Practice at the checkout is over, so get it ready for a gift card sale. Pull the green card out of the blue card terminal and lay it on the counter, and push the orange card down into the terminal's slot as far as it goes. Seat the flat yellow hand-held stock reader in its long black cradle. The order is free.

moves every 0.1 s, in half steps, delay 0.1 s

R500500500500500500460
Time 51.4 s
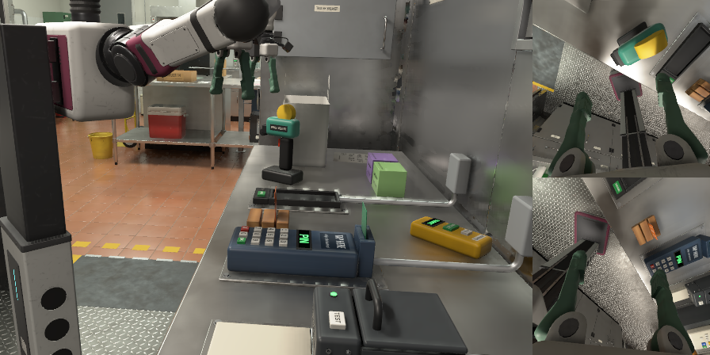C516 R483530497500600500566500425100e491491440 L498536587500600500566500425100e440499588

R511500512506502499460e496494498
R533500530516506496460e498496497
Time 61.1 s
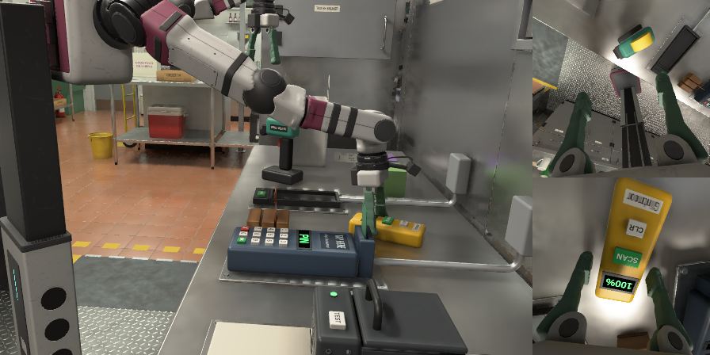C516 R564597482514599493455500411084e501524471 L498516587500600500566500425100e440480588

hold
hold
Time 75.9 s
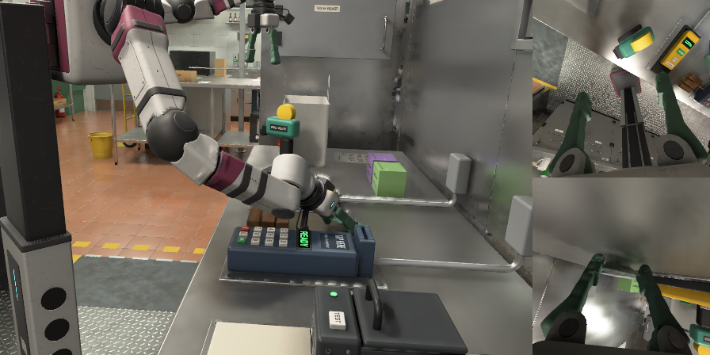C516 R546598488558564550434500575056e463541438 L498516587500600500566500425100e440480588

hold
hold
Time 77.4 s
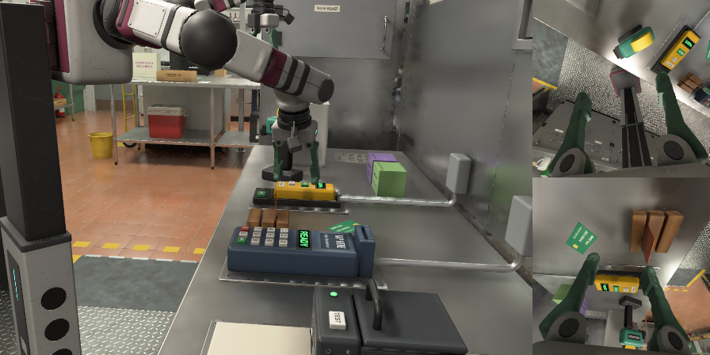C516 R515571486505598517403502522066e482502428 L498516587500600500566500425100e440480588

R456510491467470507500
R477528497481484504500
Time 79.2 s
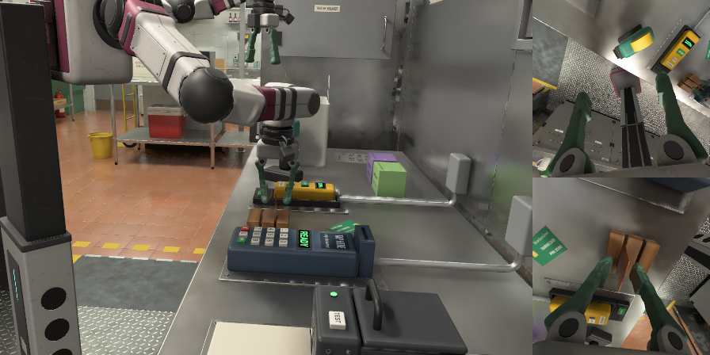C516 R509585485501600501400500507020e478523434 L498516587500600500566500425100e440480588

hold
hold
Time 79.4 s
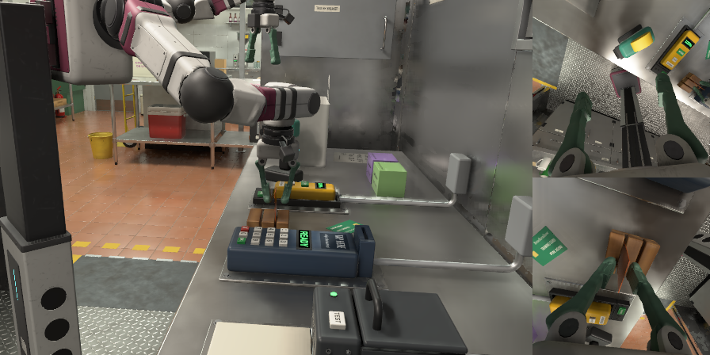C516 R509585485501600501400500507020e478523434 L498516587500600500566500425100e440480588

hold
R500500500500500500480
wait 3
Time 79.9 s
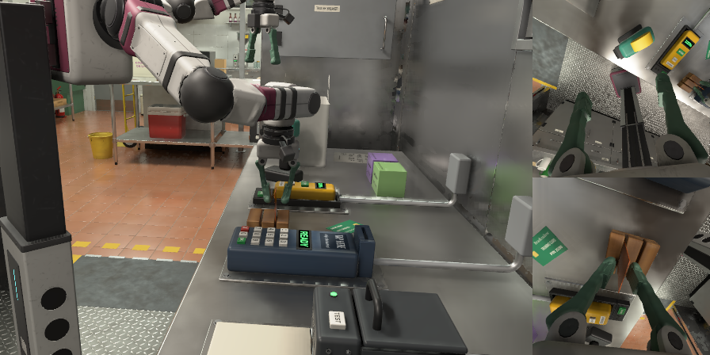C516 R509585485501600501400500507018e478523434 L498516587500600500566500425100e440480588

hold
hold
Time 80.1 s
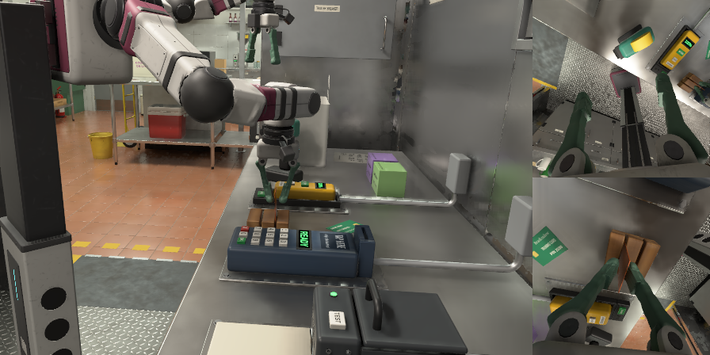C516 R509585485501600501400500507002e478523434 L498516587500600500566500425100e440480588

hold
hold
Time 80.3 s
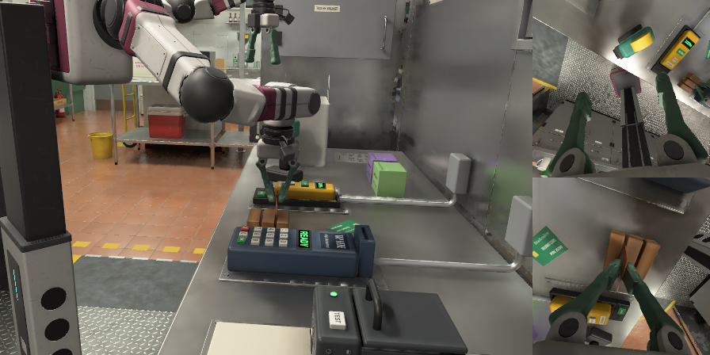C516 R509585485501600501400500507000e478523434 L498516587500600500566500425100e440480588

hold
hold
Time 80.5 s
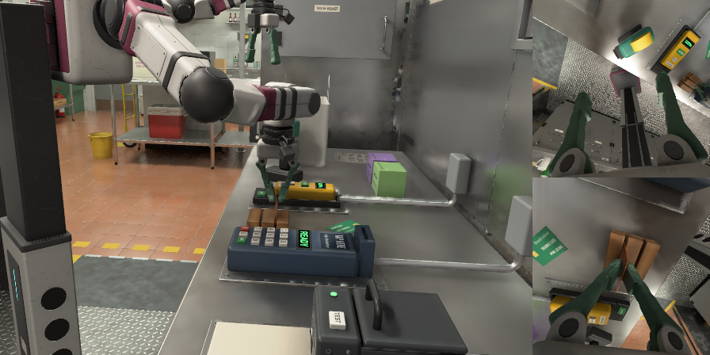C516 R509585485501600501400500507000e478523434 L498516587500600500566500425100e440480588

hold
hold
R500474500
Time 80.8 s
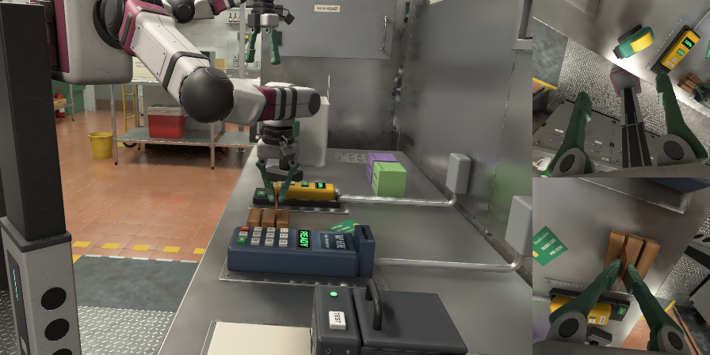C516 R509585485500600501400500507000e478523434 L498516587500600500566500425100e440480588

R502448496
R517436477
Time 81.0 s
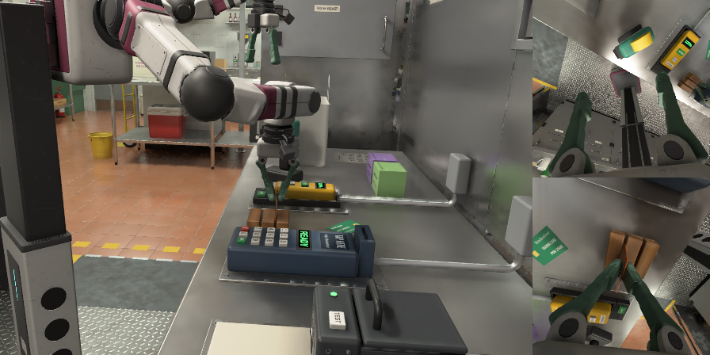C516 R509581485501600501400501507000e481517433 L498516587500600500566500425100e440479588

R534434455
R555450434
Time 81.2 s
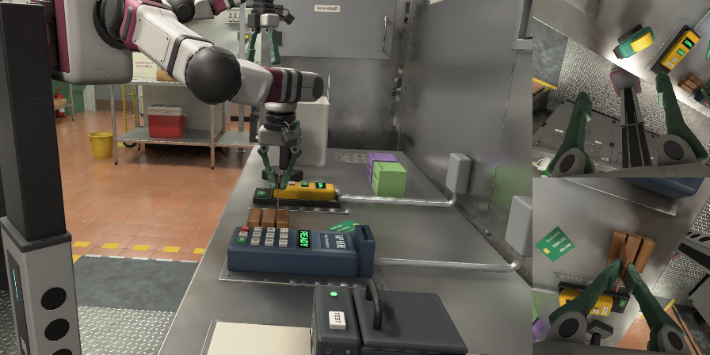C516 R512574482501600500400501507000e483505430 L498516587500600500566500425100e440480588

R570468421
R576478415
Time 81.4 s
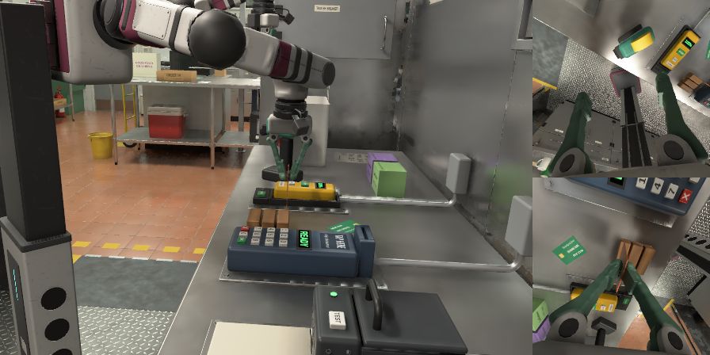C516 R516569476500600500400500507000e483499429 L498516587500600500566500425100e440480588

R577482413
R577484413
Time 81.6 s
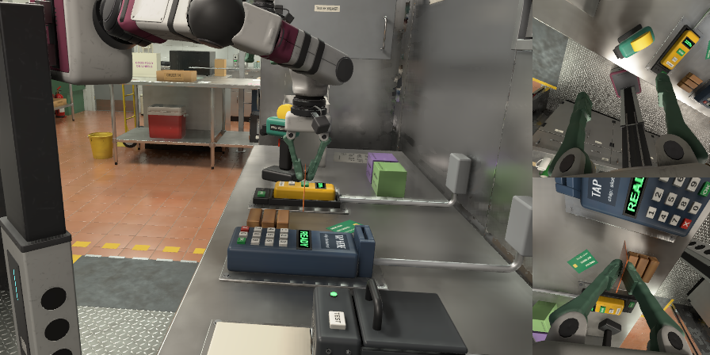C516 R527566464500600501400500507000e483492429 L498516587500600500566500425100e440480588

R576484415
R573488417
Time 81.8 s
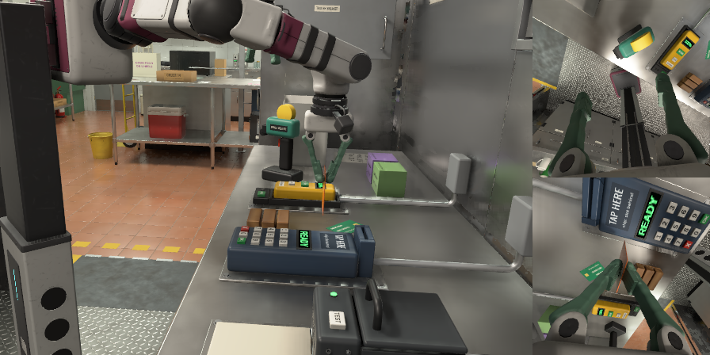C516 R535564455500600502400500507000e484494429 L498516587500600500566500425100e440480588

R565496424
R545512445
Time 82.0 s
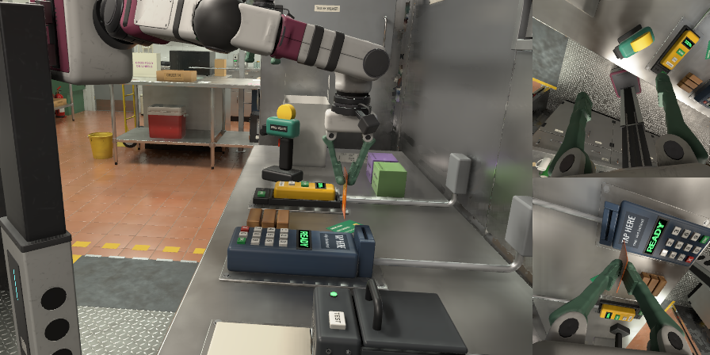C516 R543563446500600502400500507000e487499432 L498516587500600500566500425100e440480588

R526524469
R511518487
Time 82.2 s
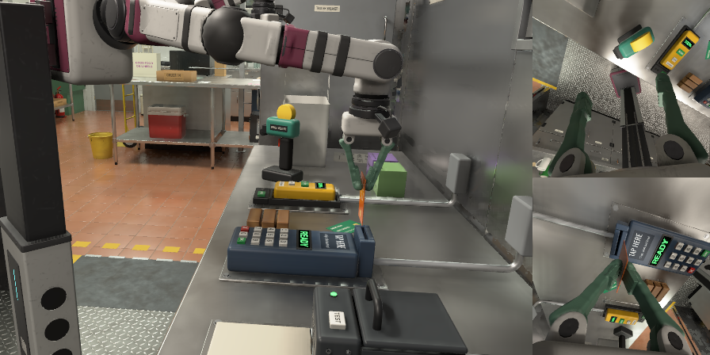C516 R547564441500600502400500507000e488501434 L498516587500600500566500425100e440480588

hold
hold
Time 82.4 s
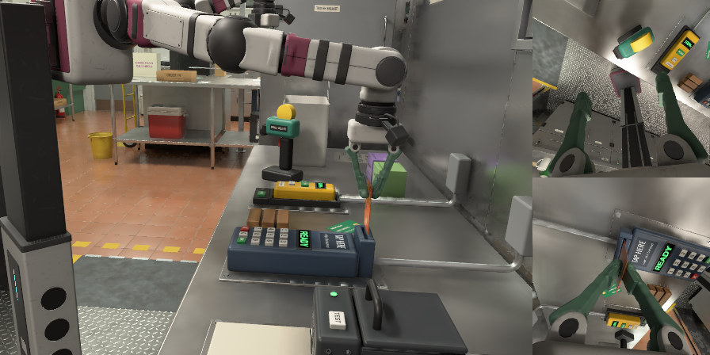C516 R549566439501600501400501507000e489503435 L498516587500600500566500425100e440480588

hold
hold
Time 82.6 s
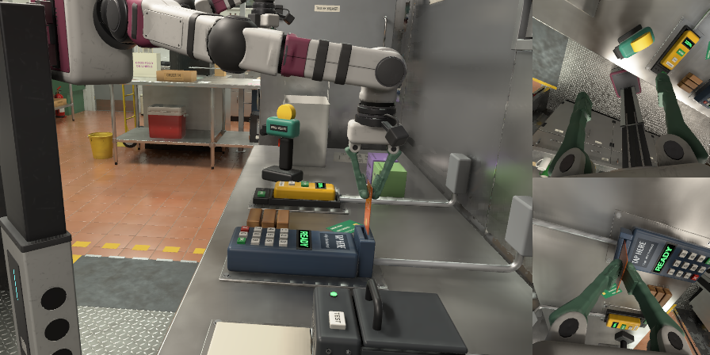C516 R548566439501600500400501507000e489503435 L498516587500600500566500425100e440480588

hold
R501502502
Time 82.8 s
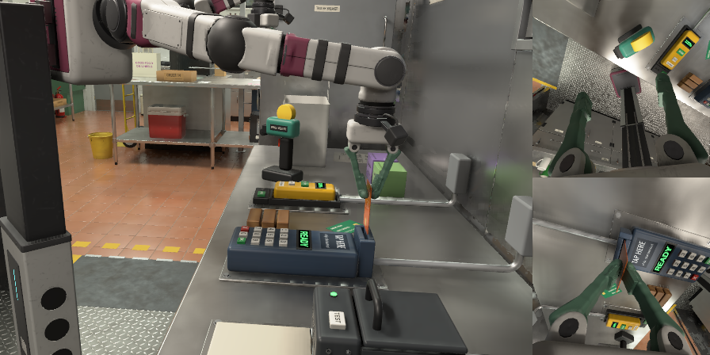C516 R548566439501600501400501507000e489503435 L498516587500600500566500425100e440480588

R501502502
hold
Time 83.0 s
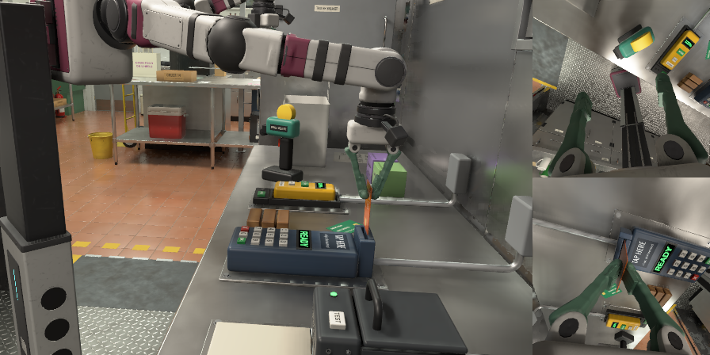C516 R548566440501600501400500507000e489503436 L498516587500600500566500425100e440480588

R498500501
hold
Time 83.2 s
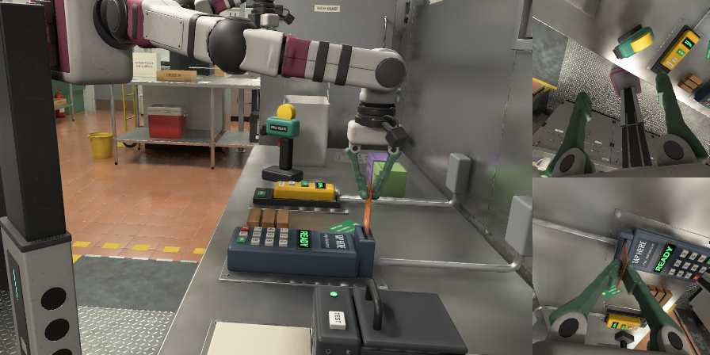C516 R548566440501600501400500507000e489503435 L498516587500600500566500425100e440479588

R500500500
R500500500
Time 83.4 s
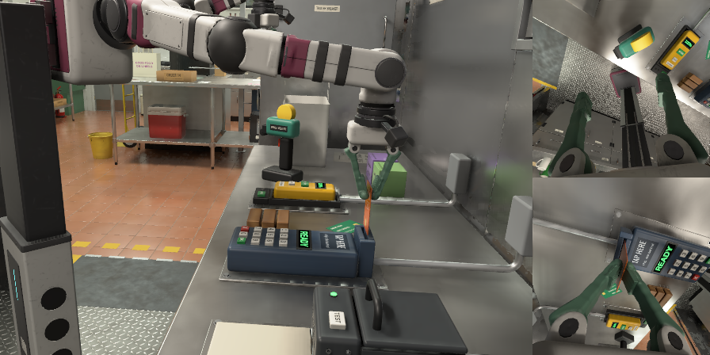C516 R548566440501600501400501507000e489503436 L498516587500600500566500425100e440479588

R498504501
hold
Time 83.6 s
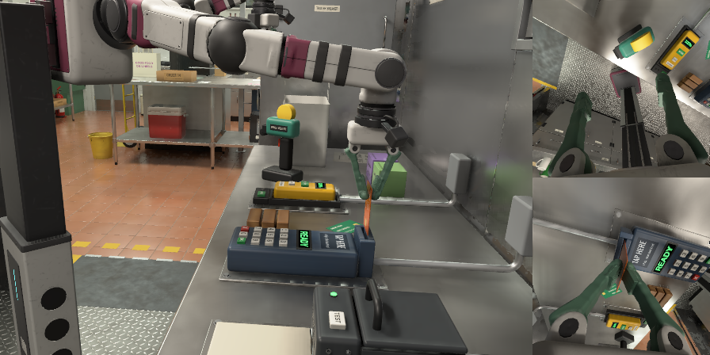C516 R548567440501600501400501507000e489504436 L498516587500600500566500425100e440479588

R497504499
R497506499
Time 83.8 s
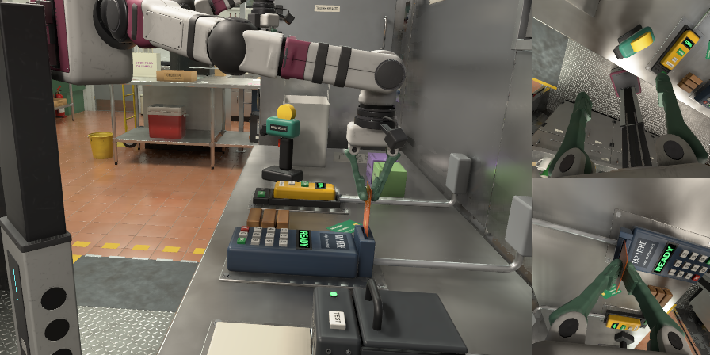C516 R548567440501600501400501507000e489504435 L498516587500600500566500425100e440479588

R498508501
R500510500
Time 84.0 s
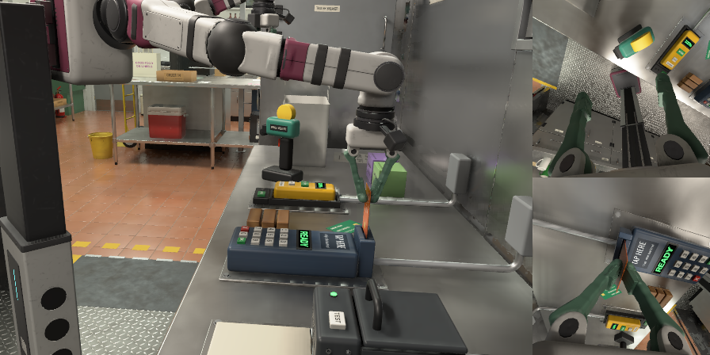C516 R548568440501600501400500507000e489504435 L498516587500600500566500425100e440480588

R501510502
R501510502
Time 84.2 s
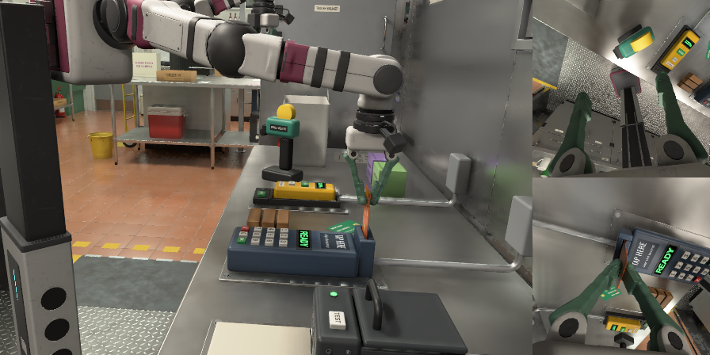C516 R548569440501600501400500507000e489505436 L498516587500600500566500425100e440480588

R500510500
R499510498
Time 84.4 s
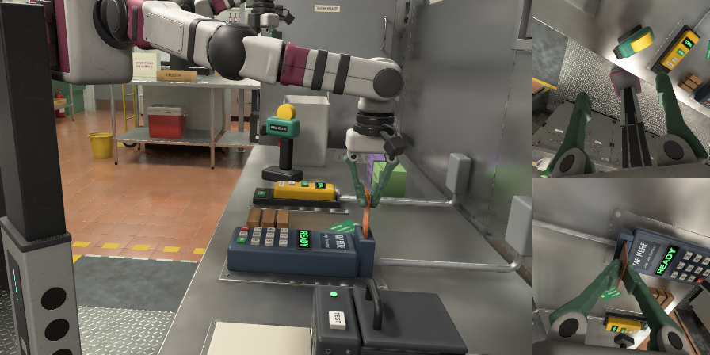C516 R548571440500600501400500507000e489506436 L498516587500600500566500425100e440480588

R500508500
R500508500
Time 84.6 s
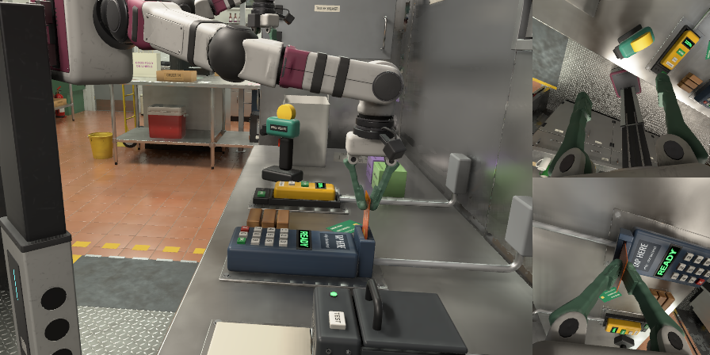C516 R548572440501600501400500507000e489507436 L498516587500600500566500425100e440480588

R498510501
R498510501
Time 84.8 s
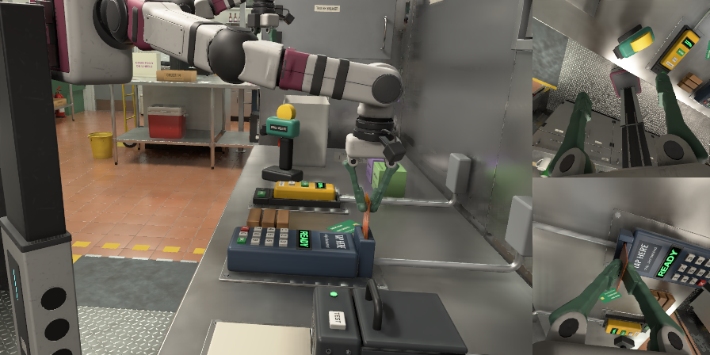C516 R548573440501600501400501507000e489507437 L498516587500600500566500425100e440480588

R500510500
R500510500
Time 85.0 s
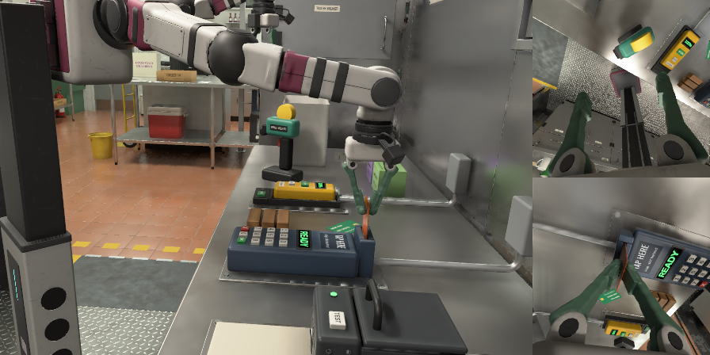C516 R548574440501600501400500507000e489508437 L498516587500600500566500425100e440480588

R500510500
R500510500
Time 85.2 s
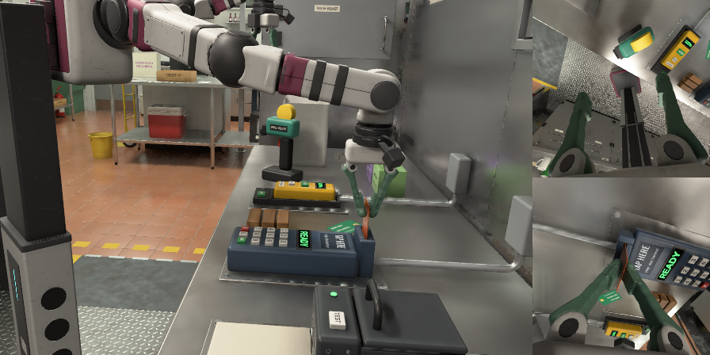C516 R548575440501600501400500507000e489509437 L498516587500600500566500425100e440480588

R498510501
R498510501
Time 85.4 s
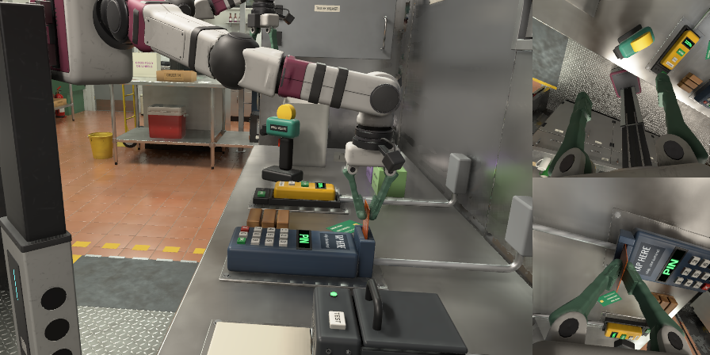C516 R548576440500600501400500507000e490510438 L498516587500600500566500425100e440480588

R500508500
R500508500
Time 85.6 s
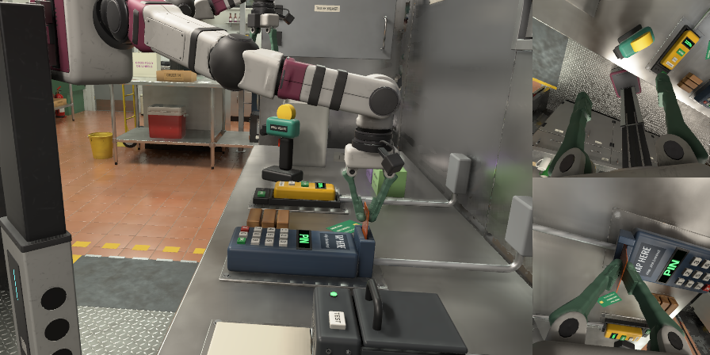C516 R548577440501600501400501507000e490510438 L498516587500600500566500425100e440479588

hold
R502500499
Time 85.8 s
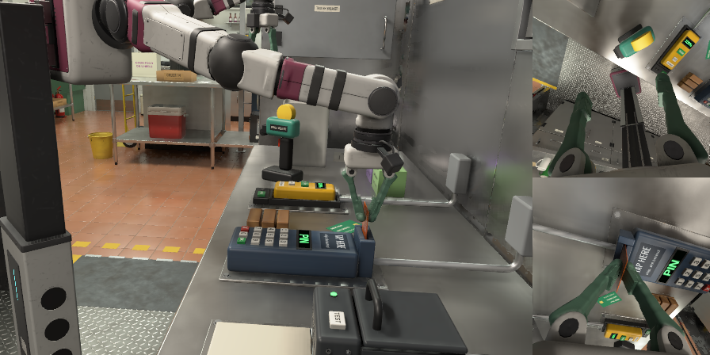C516 R548577440501600501400501507000e490510438 L497516587500600500566500425100e440480588

hold
hold
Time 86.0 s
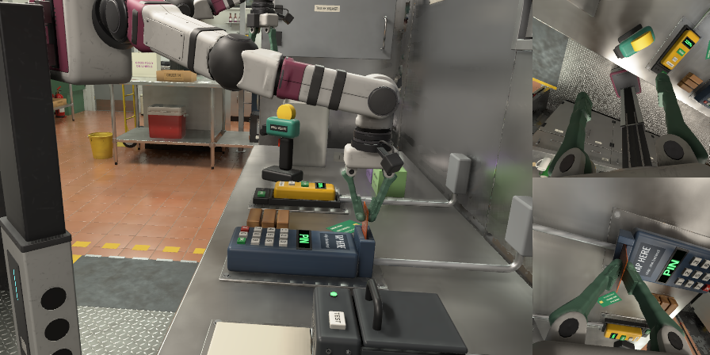C516 R548577440501600501400501507000e490510438 L498516587500600500566500425100e440480588

hold
hold
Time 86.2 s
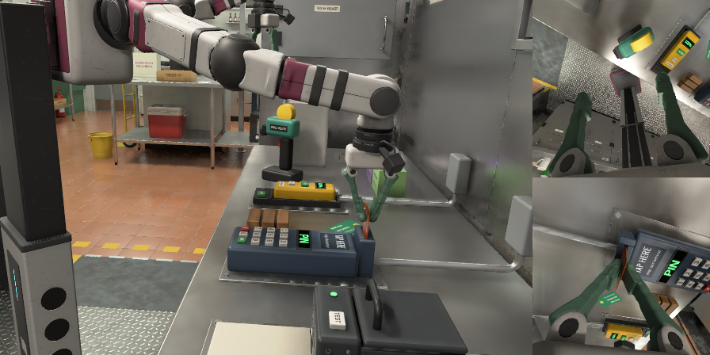C516 R548577440500600501400500507000e490510438 L498516587500600500566500425100e440480588

hold
R500502500500500500510
